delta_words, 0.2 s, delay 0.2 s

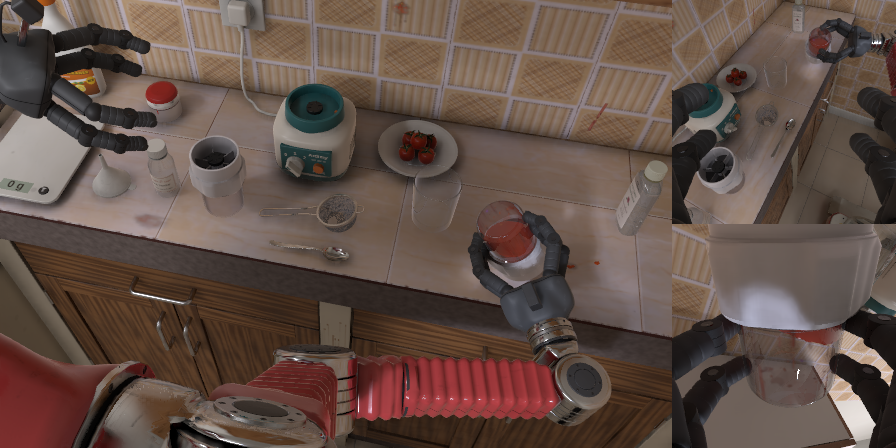R 255 750 563, -18 -7 98, -86 49 -12, 62, tips 18 -34 146, 18 44 146, -18 42 146, -18 -33 146. L -224 486 565, 86 46 22, 22 7 -97, 99, tips 18 57 147, 18 -59 147, -18 -59 147, -18 59 147. Camera 1746, 0 79 61, 100 0 0

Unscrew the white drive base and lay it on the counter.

R left 25 up 8 away 3 tipaway 6 ccw 2 tipright 29 close 15t500537485i500444478m500445477r500551473 L right 47 down 21 away 6 tipaway 6 cw 4 tipleft 9 close 4t500498500i500503500m500503500r500497500
